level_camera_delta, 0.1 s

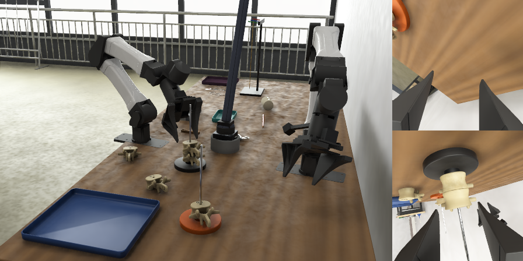R -27 451 1173, 38 53 -75, 89 -1 45, 64. L 248 428 859, -26 87 -41, 94 33 11, 75. Camera 538, 0 34 94, 100 -1 0

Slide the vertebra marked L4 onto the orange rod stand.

R502501498500500500500
